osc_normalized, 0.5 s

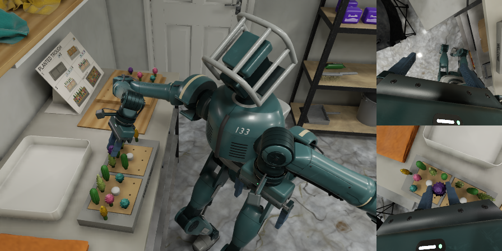R 409 -278 209, 46 -12 -88, -25 -97 1, 32. L 320 260 352, 0 0 -100, 0 -100 0, 110. Base. Camera 727 416 960, -54 -53 -66, -71 70 2

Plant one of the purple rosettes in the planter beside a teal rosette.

[0.059, 0.488, -0.431, 0.007, -0.004, 0.234, 1.00, 0.000, 0.000, 0.000, 0.000, 0.000, 0.000, -1.00, 0.000, 0.000, 0.000]
